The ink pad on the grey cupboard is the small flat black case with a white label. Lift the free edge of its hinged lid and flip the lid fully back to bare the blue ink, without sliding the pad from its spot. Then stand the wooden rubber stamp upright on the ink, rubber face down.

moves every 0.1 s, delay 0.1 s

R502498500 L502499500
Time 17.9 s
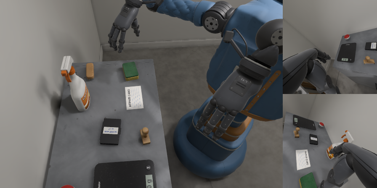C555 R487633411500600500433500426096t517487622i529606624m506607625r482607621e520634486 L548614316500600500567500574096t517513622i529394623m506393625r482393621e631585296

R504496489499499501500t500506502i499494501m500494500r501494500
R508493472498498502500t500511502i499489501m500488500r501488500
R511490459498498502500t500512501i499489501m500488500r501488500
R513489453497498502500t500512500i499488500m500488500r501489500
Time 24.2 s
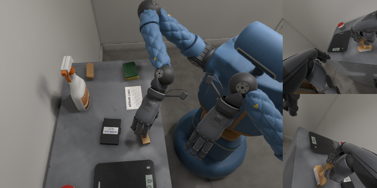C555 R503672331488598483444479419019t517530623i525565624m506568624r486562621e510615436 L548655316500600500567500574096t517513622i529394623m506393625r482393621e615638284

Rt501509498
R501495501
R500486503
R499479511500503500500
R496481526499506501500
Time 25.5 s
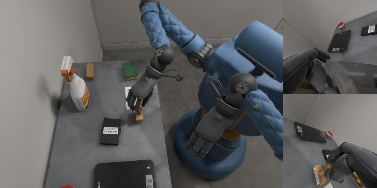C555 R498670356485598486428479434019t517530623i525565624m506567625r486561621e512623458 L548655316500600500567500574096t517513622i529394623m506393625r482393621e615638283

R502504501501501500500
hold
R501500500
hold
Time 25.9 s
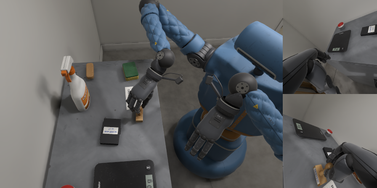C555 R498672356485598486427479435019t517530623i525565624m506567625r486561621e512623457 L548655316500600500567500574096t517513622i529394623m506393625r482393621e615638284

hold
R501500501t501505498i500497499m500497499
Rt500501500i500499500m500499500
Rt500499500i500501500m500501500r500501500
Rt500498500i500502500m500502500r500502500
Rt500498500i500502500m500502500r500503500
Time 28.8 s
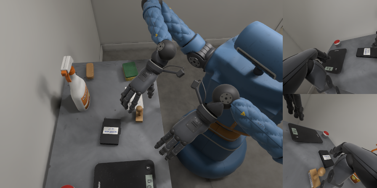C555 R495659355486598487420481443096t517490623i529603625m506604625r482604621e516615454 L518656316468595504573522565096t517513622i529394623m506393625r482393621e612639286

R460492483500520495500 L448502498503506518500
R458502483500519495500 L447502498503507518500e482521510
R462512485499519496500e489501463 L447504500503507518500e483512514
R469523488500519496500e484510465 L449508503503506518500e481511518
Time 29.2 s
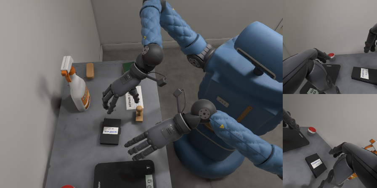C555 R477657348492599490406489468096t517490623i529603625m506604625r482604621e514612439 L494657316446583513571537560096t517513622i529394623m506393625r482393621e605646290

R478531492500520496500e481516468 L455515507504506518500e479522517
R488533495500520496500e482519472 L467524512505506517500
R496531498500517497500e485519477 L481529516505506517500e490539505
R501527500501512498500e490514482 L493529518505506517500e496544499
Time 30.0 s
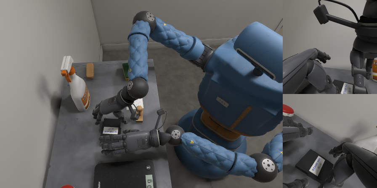C555 R469679345497600494400497508096t517490623i529603625m506604625r482604621e505620425 L474673325422554532561557555096t517513622i529394623m506393625r482393621e599669294

L502499500
R501499500
hold
L503497500
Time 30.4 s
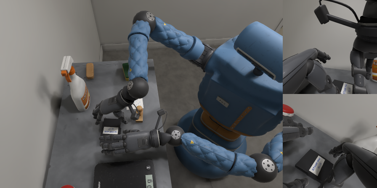C555 R469679345497600494400497507096t517490623i529603625m506604625r482604621e505620425 L474673325422553532561557555096t517513622i529394623m506393625r482393621e599669294

hold
L503497500
hold
hold
R502499500t500502501r500499500 L501499501
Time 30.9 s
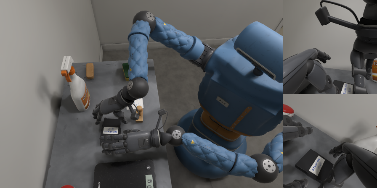C555 R469679345497600494400497507096t517490623i529603625m506604625r482604621e505620425 L475672325422553532561557555096t517513622i529394623m506393625r482393621e599669294

R502507499t500510501i499494500m500494500r501493500 L499506502
R502515499t500515501i499489500m500488500r501488500 L497513504
R501516499t500511500i499489500m500488500r501487500 L497514504
R501512499t500506500i499490500m500488500r501488500 L498510504
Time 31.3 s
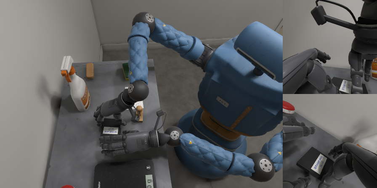C555 R469684345497600494400497507075t517502625i528593625m506594625r483593621e504622424 L473677326422553532561557555096t517513622i529394623m506393625r482393621e598672296

R502505499i499490500m500488500r501494500 L500504502
R502501500t500494499i500501500m500495500r500495500
Rt500503501i500499500m500501500
Rt501521501i500493500m500499499 L501500500
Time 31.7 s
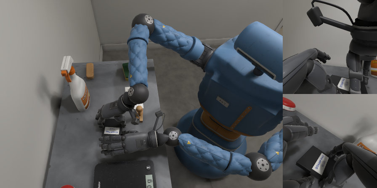C555 R469686345496600494400497507072t517499624i527589625m506587625r484585621e504622424 L473678327422553532561557555096t518512622i529394623m506393625r482393621e598673297

Rt501535498i499481499m500492499
Rt502536496i498480498m500489498r500494500 Lt498502499
Ri498478498m500487498
Rt503534495r501493500
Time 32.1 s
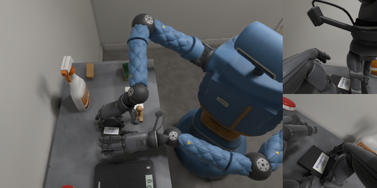C555 R469686345497600494400497507066t516505625i527587625m506588624r484585621e504622424 L473678327422553532561556555096t518512622i529394623m506393625r482393621e598673297

hold
Rr500494500
Lt498502499
L499500501t497502499
R503500500 L493500501
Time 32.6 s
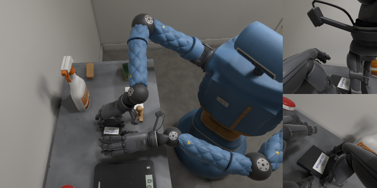C555 R469686345497600494400497507066t516504624i527587625m506587624r484584621e504622424 L473678327422554532561556555096t518513622i529394623m506393625r482393621e598673297

R503502500e496507497 L488500501
R503502500e495508497 L491501501t497499500
R503502500500500499500 Lt498496501
L497501501t498494502
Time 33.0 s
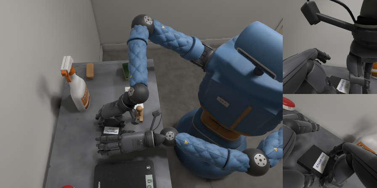C555 R469686345497600493400497508066t517505624i527587625m506587624r484584621e503624424 L470678327423554533562555555096t516518620i529394623m506393625r482393621e596672300

R503502499 Lt499493502
L498499501t499492502
L498498501t499490503
L498497500t500490503
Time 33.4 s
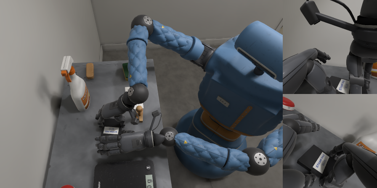C555 R469686345497600493400498508066t517505624i527587625m506587624r484584621e503624424 L470678327423555533563555555096t516517620i529394623m506393625r482393621e596671300

L499495501t501490503
L499494500t502488503
L499492500500499502500t503487504
L500490501t505489503
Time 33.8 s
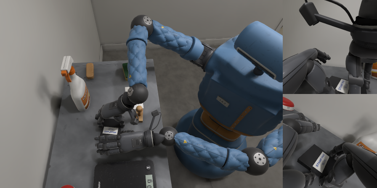C555 R468686345497600493400498509066t519506624i527589625m506588624r484584621e503624424 L469677327423554532562556555096t513514621i529394623m506393625r482393621e595671300

Rt499533496i498476498r500494499 L501488501501499503500t505491503e498497503
L501487500503499508500t504495501e499508502
L501484498505499514500t503499500e500520503
L500482496507500517500t502502499e499525507
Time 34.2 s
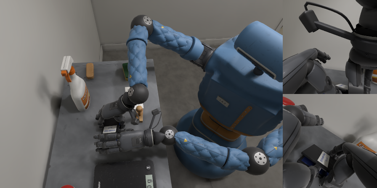C555 R469686344497600493400498508066t518505624i527588625m506587624r484583621e503624424 L469673327420549533559558556096t517506623i529394623m506393625r482393621e595671300

L499480496506500516500e497521511
L500488498503500509500t501500500
Rt501536495i499479498m500489499r500497500
Lt500499500
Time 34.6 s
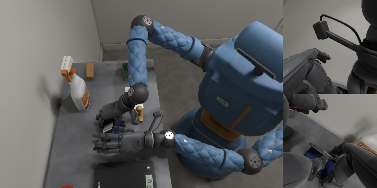C555 R469686344498600493400498508066t517504624i527587625m506586624r484582620e503624424 L468666326412530536547564561096t519510622i529394623m506393625r482393621e595679303

hold
hold
hold
L502497500t499499500
hold
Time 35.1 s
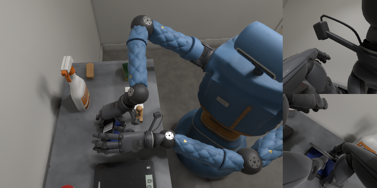C555 R469686344498600493400498508066t516504624i527586625m506586624r484582621e503624424 L468666326412530536547564561096t518509622i529394623m506393625r482393621e595679303

hold
hold
Rt503536496i499480498r500496500
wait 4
Rt504537496m500490500r500498500
hold
hold
Lt501499500
hold
hold
hold
L502498501
hold
hold
hold
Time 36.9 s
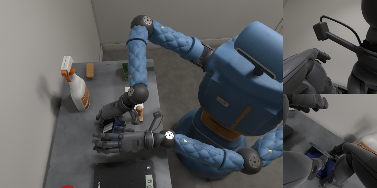C555 R469686344498600493400498507066t517504624i527586625m506586624r484582621e503624424 L468666326412530536547564561096t518509622i529394623m506393625r482393621e595679303

hold
hold
hold
hold
hold
hold
hold
hold
hold
hold
Rt505537496i499480498r499497500
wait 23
R500501500t504531498i499483499m500491500r499498500 L503498500
R499500500t501513500i500493500m500496500r500499500 L504497500e500497498
R500499501t499500500i500501500m500501500r500501500 Le500494498
R501497501t500499500m500502500 L502497500
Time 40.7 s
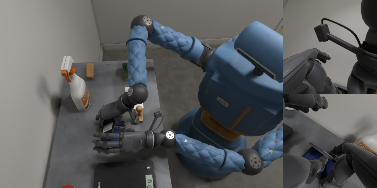C555 R469686344498600493400498507067t517503624i527586625m506586624r484582621e503624424 L468666326412530536546564561096t518509622i529394623m506393625r482393621e595678302

R501495501500500504500t500499500i500502500m500502500r500503500
R502492500500500508500t500499500i500502500m500502500r500503500 L503499499t500502501
R504486499500500512500t500497500i500505500m500505500r499506500e502497494 L507506492498500496500t499504500
R504482498501500516500t500492500i501510500m500510500r499513500e500500493 L509515485497500491500
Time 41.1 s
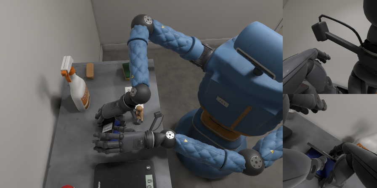C555 R469684345490599494401491507072t517500624i527590625m506589624r484585621e504623424 L468666326412530536547564561096t518510622i529394623m506393625r482393621e595677301

R503481494501500517500t500492499i501510500e500501488 L502516479496500489500
R501482491501500517500t500496500i500505500r499508500e499504484 L494516478496500488500
R499484489501500516500t500501500i500499500e498506483 L493513485496500489500
R499486489501500513500t500503500i500498500r500501500e498507482 L496509495496500491500
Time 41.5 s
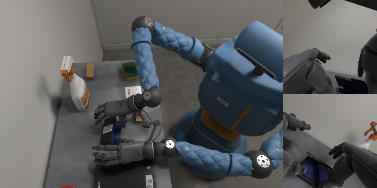C555 R468676341463593496407463507089t517493624i528599625m506598624r483597621e503624419 L467675316419548534558558557096t518512622i529394623m506393625r482393621e596667298

R500491493500500508500 L500505500497500494500t499501500
hold
Lt496504499
Lt494505498
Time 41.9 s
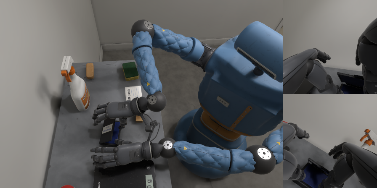C555 R467674339457590496410457507086t517496623i528598625m506598624r483598621e503624417 L467676316422553533562556556096t521509623i529394623m506393625r482393621e596663299

R501498500
R499496499 Lt493506497
R492488497500502500500 Lt492507497
R485481496500504500500 Lt491507496
R481477498 Lt491508496
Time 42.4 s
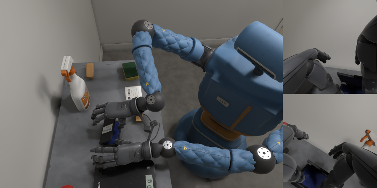C555 R464671338457590497410457509086t517495623i528598625m506598624r483598621e504623415 L467676316422553533561556556096t520510623i529394623m506393625r482393621e596662300

R479478501 Lt491508496
R476482502e495508502 Lt491509496
R474488503e492513501 Lt491509496
R472494503e493512499 Lt491509495
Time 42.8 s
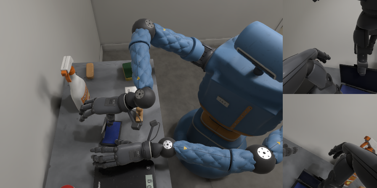C555 R456664339457590498410457510086t517495623i528598625m506598624r483598621e504624416 L467676316422553533561556556096t519510623i529394623m506393625r482393621e596662300

R472498503 Lt490509495
R474503503 Lt490509495
R478506502 Lt490509495
R484508501 Lt490510495
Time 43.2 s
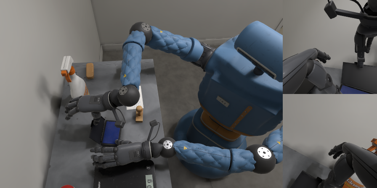C555 R443663340457590498410457510086t517495623i528598625m506598624r483598621e501628417 L467676316422553533561555556096t518511622i529394623m506393625r482393621e596662300

R489507501
R494503501
Lt490510495
hold
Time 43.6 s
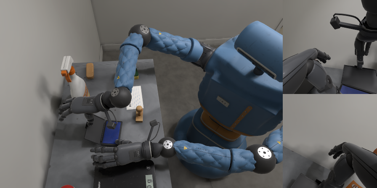C555 R437666341457590497410457510088t517494623i528598625m506598624r483598621e500630417 L467676316422553533561555556096t518512622i529394623m506393625r482393621e596662300

Rt500503501
Lt490510495
Rt500504501 Lt490510494
Lt490511494
Rt500504501
Rt500504501
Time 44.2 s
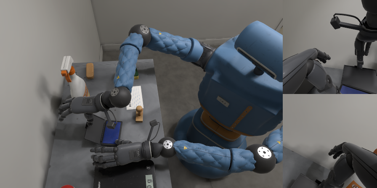C555 R437666341457590497410458510088t517494623i528598625m506598624r483598621e500630417 L467675316422553533561555556096t517512622i529394623m506393625r482393621e596662300

R504497501t500507501i500496500m500496500r500496500 L502501501
R514487502t500511500i499490500m500490500r501490500 L503491501t489511494e500502499
R526478505501499500500t500512500i499488500m500488500r501487500 L507478502e503494495
R539475509502496496500t500510500i499488500m500488500r501488500 L518465505t495506497e511482486
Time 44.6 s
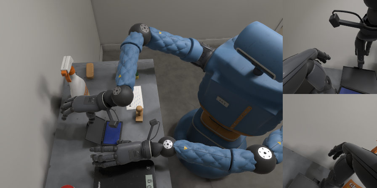C555 R441664341457590498410458510073t517502624i528591625m506592624r483591621e501629418 L467673316422554533562555556096t510520618i529394623m506393625r482393621e596661299

R547478513503493492500t500511500i499490500m500489500r500495500 L531459510t506495503e519475478
R550484514504492490500t500507500i500497500m500498500r500496500 L541466514t509493504e525477473
R551490514505492490500t500498500m500499500r500499500 L547477516t508494503e527483473
R552495514504492490500t500501500i500498500m500498500r500496500 L550487517e528490474
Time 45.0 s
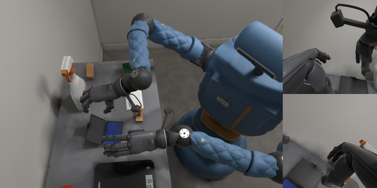C555 R463656347469595498405469497053t517512624i527582625m506583624r484582621e504623428 L484658321422553532561557555096t515515621i529394623m506393625r482393621e607650287

R553495515503491490500t500506500i500495500m500497500 L553491519e528493476
R553496515503491490500t500499500i500499500m500499500r500499500 L554496519e526496479
R551499514503491489500t500500499i500499500m500499500r500499500 L552496518e525496482
R546505512503491489500t500500499 L550496517e522496486
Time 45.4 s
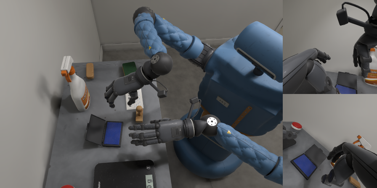C555 R486655353484599498403484483051t517512624i526579625m506580624r484580621e506621435 L506655329421553532561557555096t517513622i529394623m506393625r482393621e619647277

R537512510503491489500t500502500 L546497516e520494489
R523519506502491489500 L540498514e517496491
R510521503501492491500 L531498511e512498494
R504513501 L517499506e506500497
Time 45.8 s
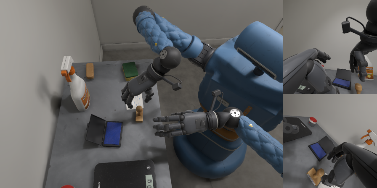C555 R497662355498600500404498471048t517514624i526579625m506579624r485579621e504625440 L524654334421553532561557555096t517513622i529394623m506393625r482393621e626645273

R502503500500499498500 Le502500499
hold
hold
hold
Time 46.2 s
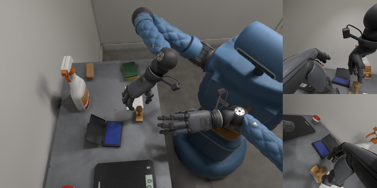C555 R497663355500600500405500470048t517514624i526579625m506579624r485579621e504626440 L525654334422553532561557555096t517513622i529394623m506393625r482393621e627644273

hold
L501499501
hold
L501499500
hold
L501499500
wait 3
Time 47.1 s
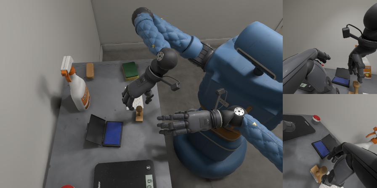C555 R497663355500600500405500470048t517514624i526579625m506579624r485579621e504626440 L524655335422553532561557555096t517513622i529394623m506393625r482393621e627644273

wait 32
R502510500t500501500i500498500m500498500r500498500
R502520499t500507500i499493500m500493500r501493500
R501520499t500512500i499488500m500488500r501488500
R501515500t500512500i499488500m500488500r501488500
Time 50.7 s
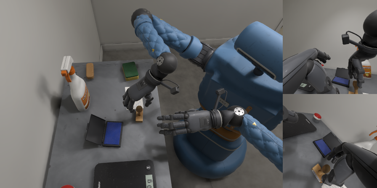C555 R497670355500600500405500470036t517520624i526572625m506573625r485573621e503628440 L524655335422553532561557555096t517513622i529394623m506393625r482393621e627644273

R501507500t500511500i499494500m500490500r501493500
R502502500t500504500i500495500m500495500r500495500
R502499500t500499500i500499500m500500499r500496500
Rt500503498i500496499m500499499r501494500
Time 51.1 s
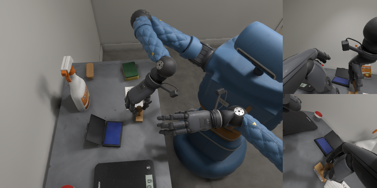C555 R497672355500600500405500470022t517527624i525565625m506565625r486565621e502628440 L524655335422553532561557555096t517513622i529394623m506393625r482393621e627644273

Rt501509497i500495498m500498499
Rt501512497i500494498
Rt501507499i500497499
R501490500i500496499m500497499
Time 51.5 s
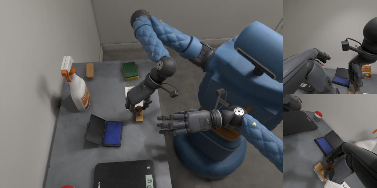C555 R497673355500600500405500470020t517528623i525564624m506566624r486560621e502628440 L524655335422553532561557555096t517513622i529394623m506393625r482393621e627644273

R501478500
R497467496t501507498i500495499r500499500e503492494
R489460491
R478467482
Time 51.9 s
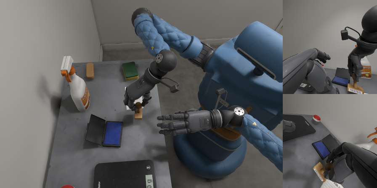C555 R495660353500600500405500470020t517528623i525564625m506565624r486559621e504625438 L524655335422553532561557555096t517513622i529394623m506393625r482393621e627644273

R468480474
R463493471
R462499471t501509498i500494498m500496499
R467505474t501510498i499493498e496506472
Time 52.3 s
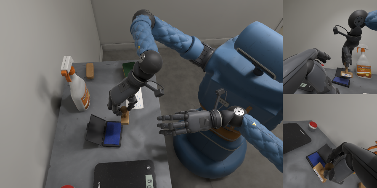C555 R479656341501600500405501470020t517528623i525564625m506565624r486559621e504622427 L524655334422553532561557555096t517513622i529394623m506393625r482393621e626644273

R474513479t501511497e494511477
R484519487
R493521494
R499515499t502507499i500495499m500497499
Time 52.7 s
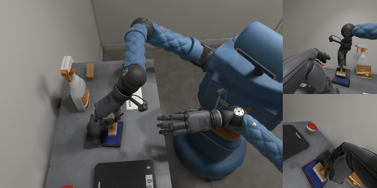C555 R471662335501600500405501470020t516528623i525564624m506565624r486559621e502625422 L524655334422553532561557555096t517513622i529394623m506393625r482393621e626644273

R501506500
hold
hold
hold
